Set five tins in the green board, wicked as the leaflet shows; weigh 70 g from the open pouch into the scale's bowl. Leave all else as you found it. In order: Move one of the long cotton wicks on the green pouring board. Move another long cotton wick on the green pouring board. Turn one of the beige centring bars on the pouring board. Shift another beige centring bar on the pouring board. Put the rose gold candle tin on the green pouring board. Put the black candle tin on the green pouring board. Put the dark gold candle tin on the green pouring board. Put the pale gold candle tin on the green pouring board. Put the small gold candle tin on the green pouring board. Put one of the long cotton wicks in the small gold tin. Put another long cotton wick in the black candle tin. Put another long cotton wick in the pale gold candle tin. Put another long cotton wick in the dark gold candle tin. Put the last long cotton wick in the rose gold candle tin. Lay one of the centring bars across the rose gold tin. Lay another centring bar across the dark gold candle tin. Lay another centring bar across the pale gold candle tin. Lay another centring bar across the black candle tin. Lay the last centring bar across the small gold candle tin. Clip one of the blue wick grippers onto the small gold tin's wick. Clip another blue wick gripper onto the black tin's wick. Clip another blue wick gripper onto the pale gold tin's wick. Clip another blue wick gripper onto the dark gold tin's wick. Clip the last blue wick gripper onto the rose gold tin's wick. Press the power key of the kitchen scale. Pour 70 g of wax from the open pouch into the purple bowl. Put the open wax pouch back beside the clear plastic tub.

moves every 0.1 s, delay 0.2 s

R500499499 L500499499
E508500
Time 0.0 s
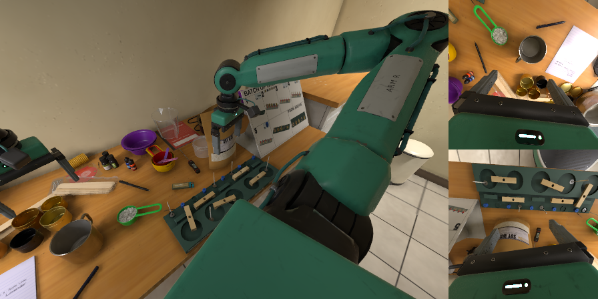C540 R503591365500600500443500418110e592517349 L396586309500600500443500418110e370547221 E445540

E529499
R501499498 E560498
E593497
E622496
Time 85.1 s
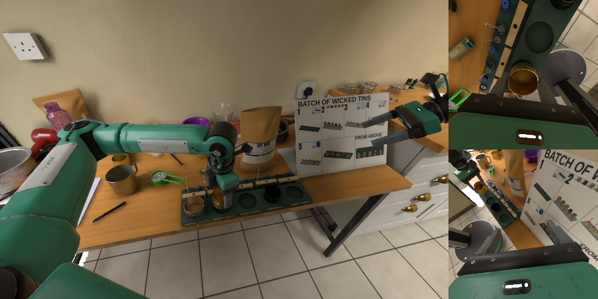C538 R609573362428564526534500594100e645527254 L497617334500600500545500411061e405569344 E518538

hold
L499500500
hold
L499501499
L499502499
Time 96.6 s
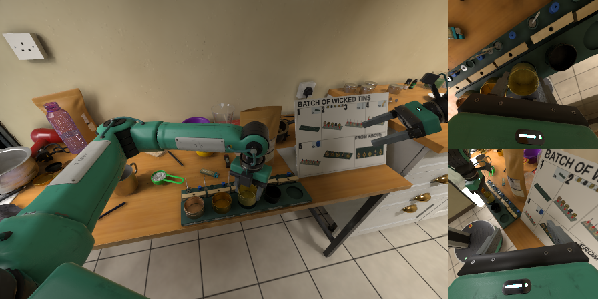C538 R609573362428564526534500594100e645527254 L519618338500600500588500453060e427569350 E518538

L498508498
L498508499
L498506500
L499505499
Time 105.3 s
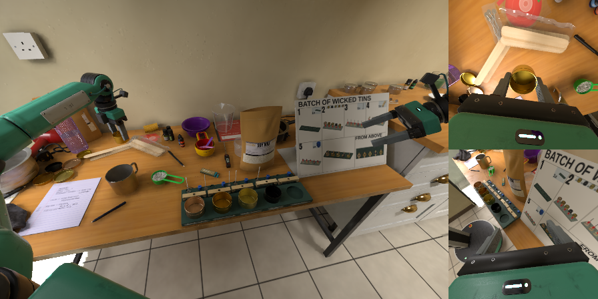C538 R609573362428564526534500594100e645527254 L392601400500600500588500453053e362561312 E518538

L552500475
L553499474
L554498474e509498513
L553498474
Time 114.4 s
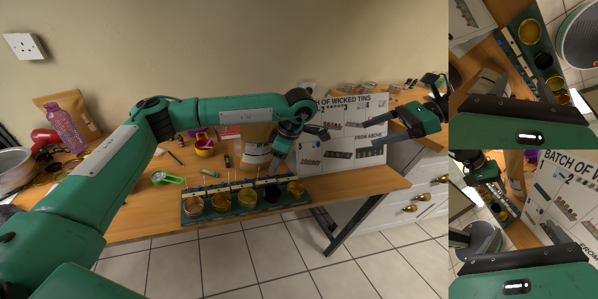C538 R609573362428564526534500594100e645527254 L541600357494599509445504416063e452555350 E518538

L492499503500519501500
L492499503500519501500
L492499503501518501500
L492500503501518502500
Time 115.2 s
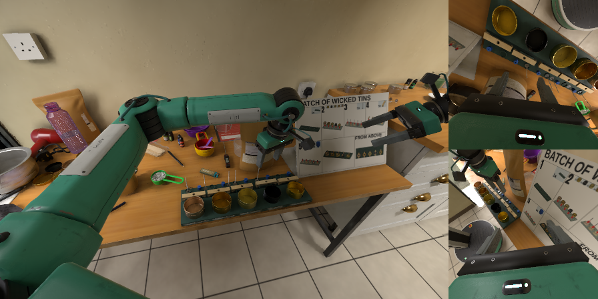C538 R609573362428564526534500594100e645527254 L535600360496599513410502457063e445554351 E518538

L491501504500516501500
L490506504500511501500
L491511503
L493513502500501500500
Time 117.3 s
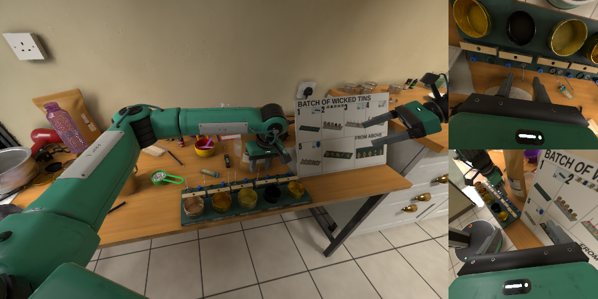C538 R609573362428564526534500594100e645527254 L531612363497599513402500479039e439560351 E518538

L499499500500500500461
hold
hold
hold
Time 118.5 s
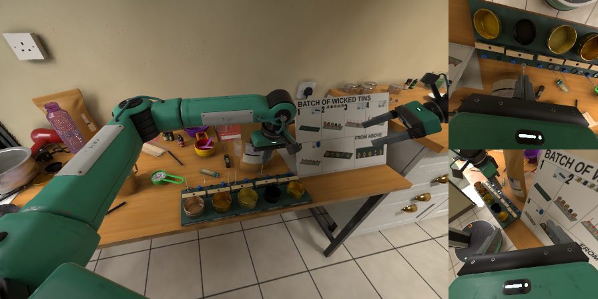C538 R609573362428564526534500594100e645527254 L536599360497599514402500479001e445554351 E518538

L544501478
L542505479
L539509480
L526515486
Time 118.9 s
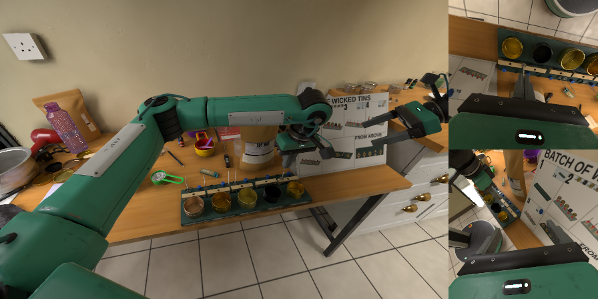C538 R609573362428564526534500594100e645527254 L554600351497599514402499479001e463553348 E518538

L511520493
L500517498
L498509498
hold
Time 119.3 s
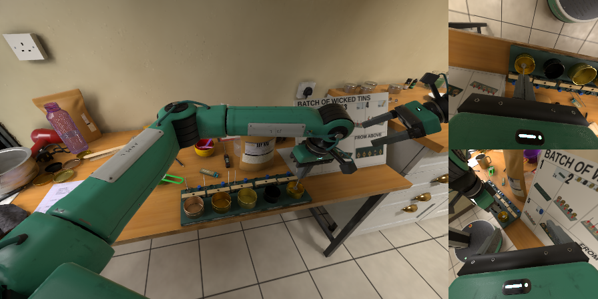C538 R609573362428564526534500594100e645527254 L562607348497599514402500479001e470557346 E518538

hold
hold
hold
L498501499
L498503498
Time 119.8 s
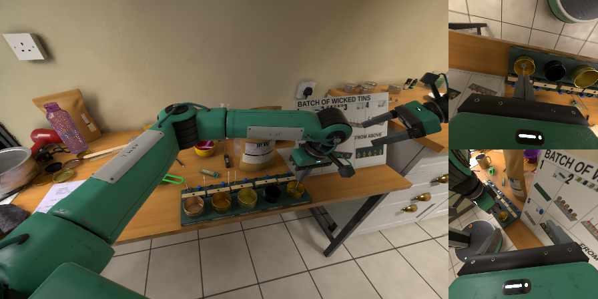C538 R609573362428564526534500594100e645527254 L562608347497599514402500479001e470557346 E518538

L498504498
L498504499
L499504499
L499504498
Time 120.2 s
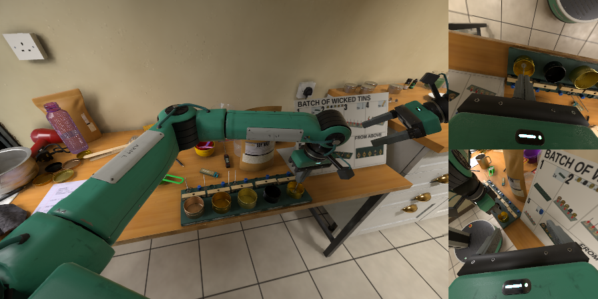C538 R609573362428564526534500594100e645527254 L561609347497599514402500479001e470558347 E518538

hold
hold
hold
L499499500500500500515
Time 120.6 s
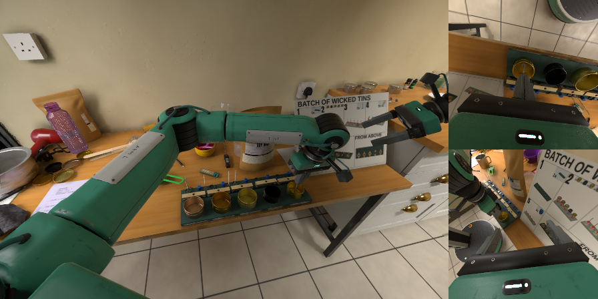C538 R609573362428564526534500594100e645527254 L561611347497599514402500479001e470559347 E518538

hold
hold
hold
L499493499
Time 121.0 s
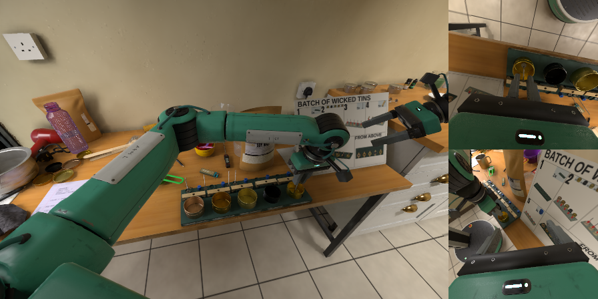C538 R609573362428564526534500594100e645527254 L561611347497599514402500479016e470559347 E518538

L498484500
L494476501499497499500
L488472502498490499500
L480475503498485498500
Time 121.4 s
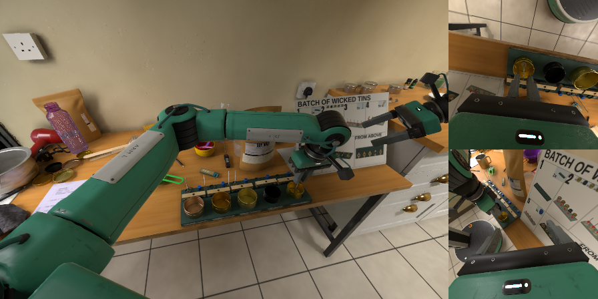C538 R609573362428564526534500594100e645527254 L561608347497599514402500479016e470557346 E518538

L470485505498483498500
L463494506498483498500
L461498507498483499500
L462499506497483499500
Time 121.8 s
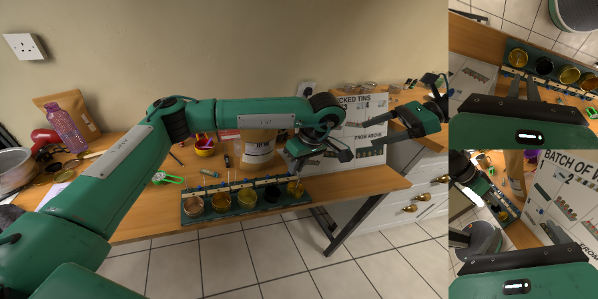C538 R609573362428564526534500594100e645527254 L553599348497599511408501461016e462553348 E518538

L463500506497483499500
L463500507498483498500
L463499509498483498500
L463499509497483499500
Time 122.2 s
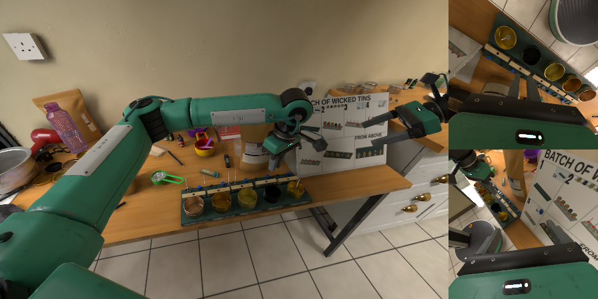C538 R609573362428564526534500594100e645527254 L536599352497600506422502437016e443556351 E518538

L464499508497483499500
L464500507498483499500
L463502507498484498500
L469508506498488499500
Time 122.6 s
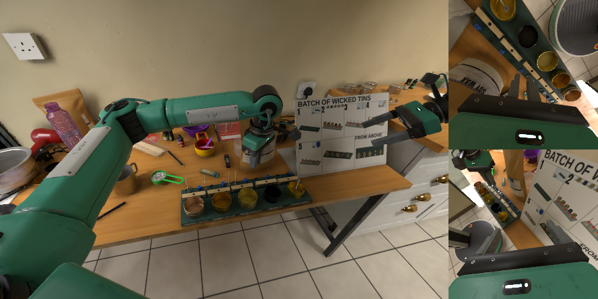C538 R609573362428564526534500594100e645527254 L521599356499600502441501419016e427557350 E518538

L479515503499494500500
L490516501
L495510500500500500500
hold
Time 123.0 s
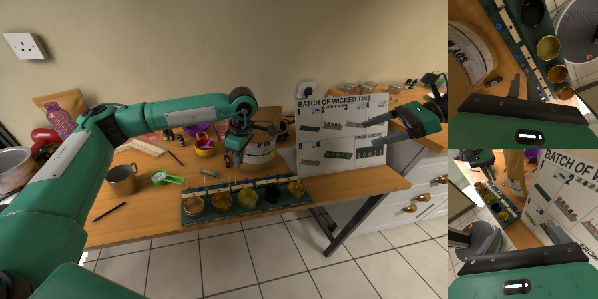C538 R609573362428564526534500594100e645527254 L510603358500600500453500412016e418561348 E518538

hold
hold
hold
hold
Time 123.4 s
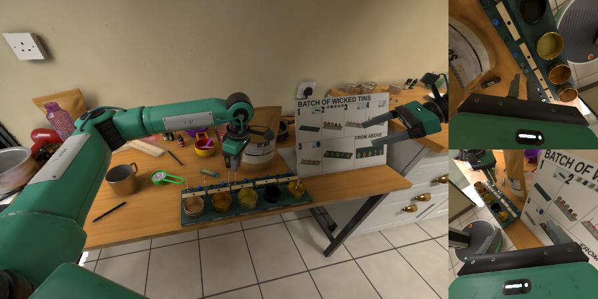C538 R609573362428564526534500594100e645527254 L509605358500600500453500412016e417561348 E518538

L502501501
L504503502
L503505501
L500506500
L499510499
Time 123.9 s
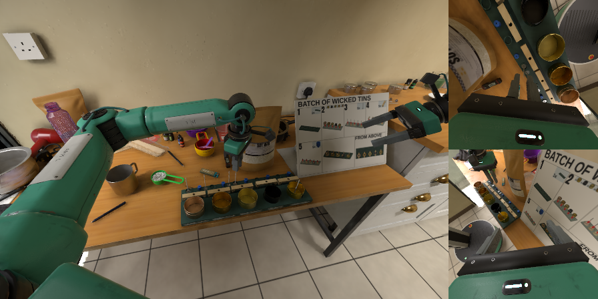C538 R609573362428564526534500594100e645527254 L511606359500600500453500412016e419562348 E518538

L499514499
L499512499
L499506500
hold
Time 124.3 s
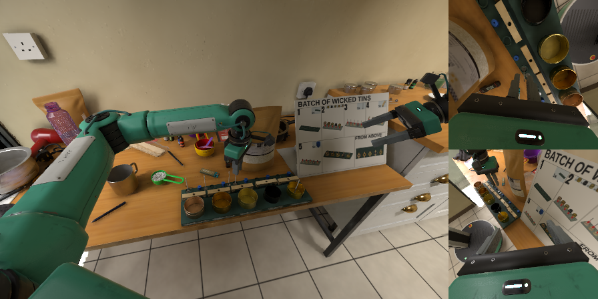C538 R609573362428564526534500594100e645527254 L511611359500600500453500412016e419564348 E518538

hold
hold
L499499499500500500484
hold
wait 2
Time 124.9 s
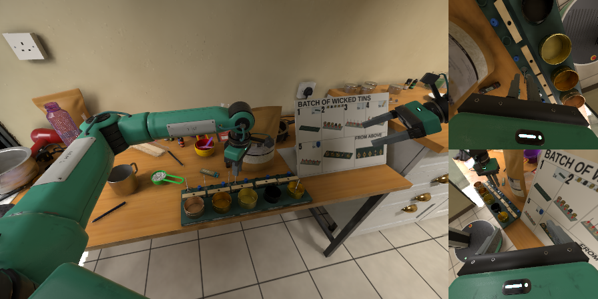C538 R609573362428564526534500594100e645527254 L511612359500600500453500412005e418565348 E518538

L499493501
L499482501
L503472499
L510467494
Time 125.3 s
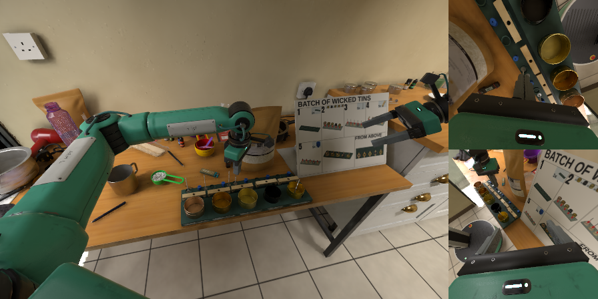C538 R609573362428564526534500594100e645527254 L510610359500600499453499412001e418563348 E518538

L521473487
L532486479e531490505
L538497475
L540499475
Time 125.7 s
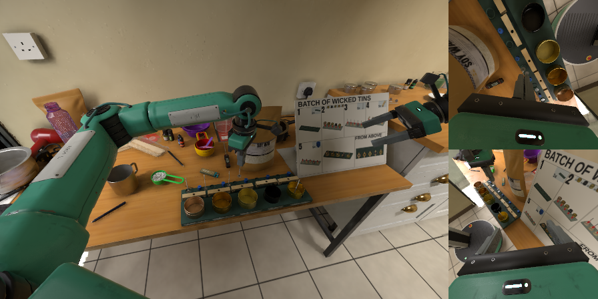C538 R609573362428564526534500594100e645527254 L515599356500600500453500412001e423559349 E518538

L538503477
L536508478
L528515483
L515521491
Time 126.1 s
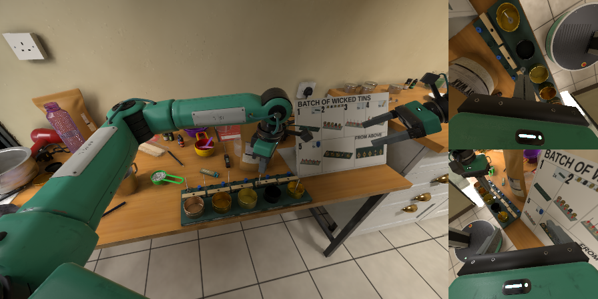C538 R609573362428564526534500594100e645527254 L533600346499600500453500412001e444557351 E518538

L504520498
L500512499
L499504499
hold
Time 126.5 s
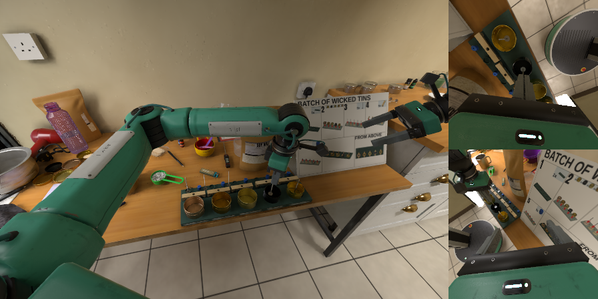C538 R609573362428564526534500594100e645527254 L540607342499600500453500412001e447561351 E518538

hold
hold
L501501500
L502502500
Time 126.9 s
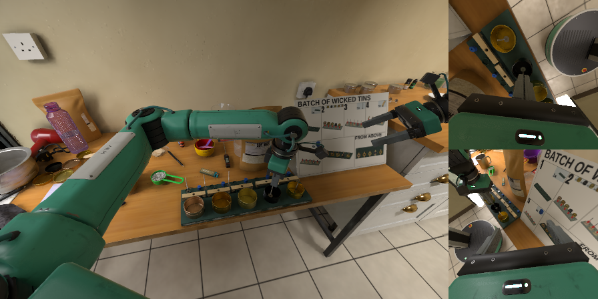C538 R609573362428564526534500594100e645527254 L540608342500600500453500412001e447562351 E518538

L502503500
L500504499
L499504499
L499503499
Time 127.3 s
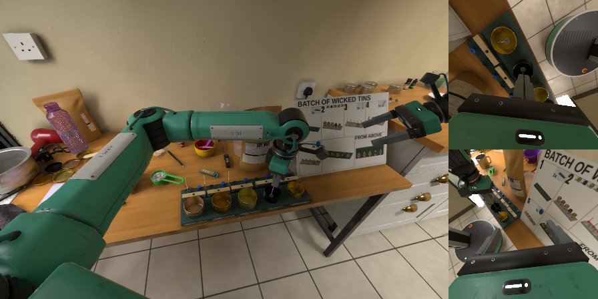C538 R609573362428564526534500594100e645527254 L541610342500600500453500412001e448562351 E518538

hold
hold
hold
L499499499500500500515
hold
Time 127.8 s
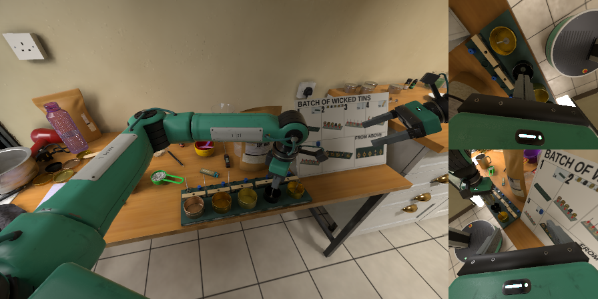C538 R609573362428564526534500594100e645527254 L541611342500600500453500412001e448563351 E518538

hold
hold
L499494500
L499484500
L496475500500504499500
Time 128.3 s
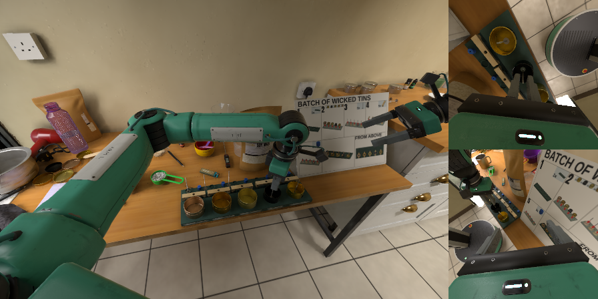C538 R609573362428564526534500594100e645527254 L541611342500600500453500412016e449563351 E518538

L493472501500510499500
L486477505500515500500
L478486508500517500500
L473493510500518500500
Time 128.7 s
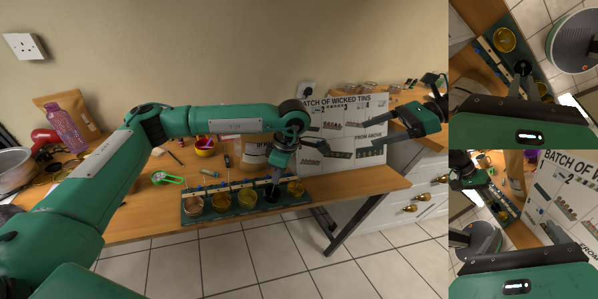C538 R609573362428564526534500594100e645527254 L539601343501600500445500417016e446558351 E518538

L473497510500517500500
L474499509500517500500
L474500509500517500500
L473499509500517500500
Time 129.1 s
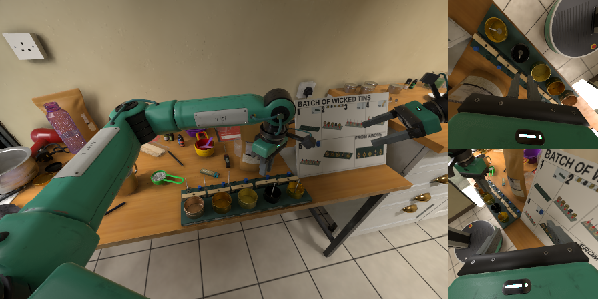C538 R609573362428564526534500594100e645527254 L530599347500600500427500431016e438557351 E518538

L473498510500517500500
L473498510500517501500
L473499510500517501500
L473500510500517500500
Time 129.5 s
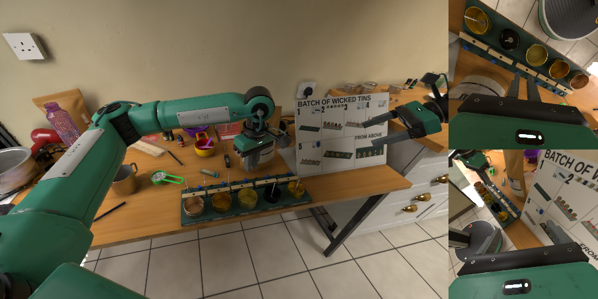C538 R609573362428564526534500594100e645527254 L519598351501600500412500452016e427558350 E518538

L473502511500516500500
L477507509500512500500
L485515506
L492517503
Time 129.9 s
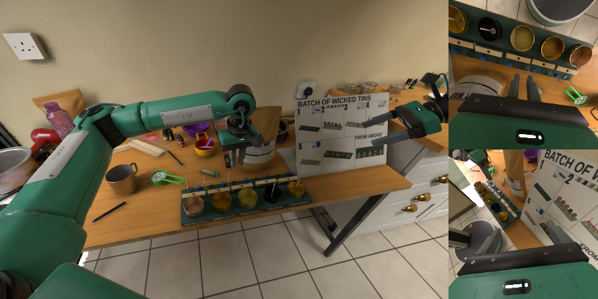C538 R609573362428564526534500594100e645527254 L507599356500600500403500477016e415560347 E518538

L496510500
L498503499
hold
L499500499
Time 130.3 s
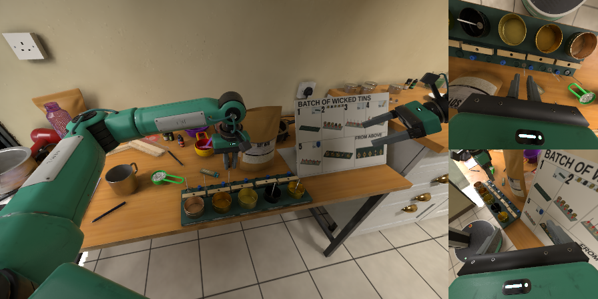C538 R609573362428564526534500594100e645527254 L504605357500600500402500480016e412563347 E518538

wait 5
L500499499
hold
hold
hold
L498501499
L497505498
L497513498
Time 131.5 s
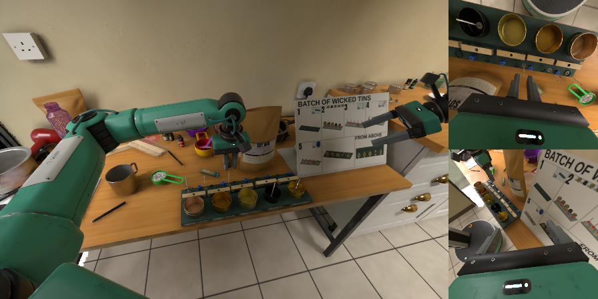C538 R609573362428564526534500594100e645527254 L504605357500600500402500479016e412563347 E518538

L498518499e498507499
Re500503503 L499515499e500504500
L500507499
L500502499
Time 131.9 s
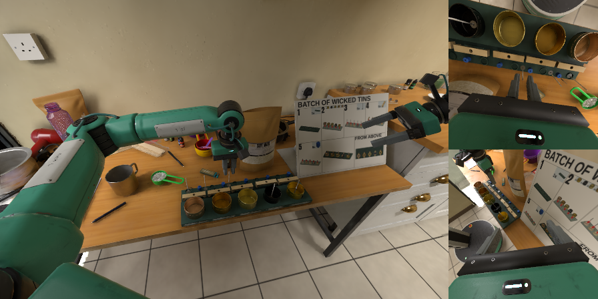C538 R609573362428564526534500594100e645528254 L503612357500600500402500479016e411566346 E518538

hold
hold
hold
L499499499500500500484
hold
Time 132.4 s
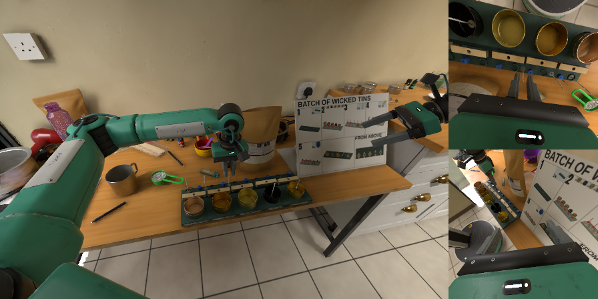C538 R609573362428564526534500594100e645528254 L503612357500600500402500479016e411565346 E518538

hold
hold
L499493500
L499483499
